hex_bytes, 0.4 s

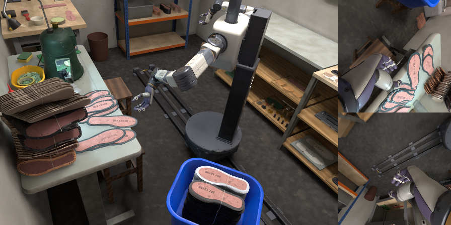R 327 821 2214, -68 32 66, 23 95 -22, 21, tips 15 28 125, 21 65 125, 4 65 126, -12 65 121, -27 67 109. L -133 930 1135, -82 9 -57, -30 -91 29, 39, tips 15 -20 124, 21 -74 125, 4 -74 125, -12 -75 122, -28 -77 109. Base. Camera 1706, 4 65 76, 100 -6 0

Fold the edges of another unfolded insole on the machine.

800800800800800800C678008008008008008008008008008008008008008008009C962F84E84DC1C52196C800800800800800800800800800800800800800800800800800800
